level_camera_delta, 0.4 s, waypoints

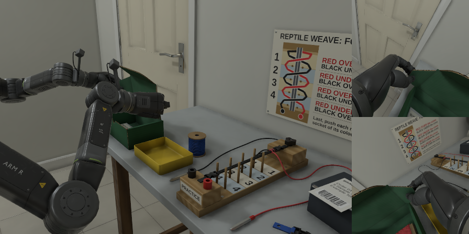R -60 293 919, 19 47 86, 98 -7 -17, 0, tips 14 40 124, 24 51 126, 7 54 125, -10 43 56, -22 42 51. L -222 295 1152, 87 48 -12, -18 7 -98, 0, tips 16 -41 124, 28 -51 125, 9 -55 126, -10 -43 56, -22 -42 50. Base. Camera 440, 0 34 94, 100 1 0

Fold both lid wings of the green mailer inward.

R472503515498535497500t504528486i495482491m497487492r500500500l500500500 L504501469504465500501t502473486i491516491m496513493r500500500l500500500 B500500500
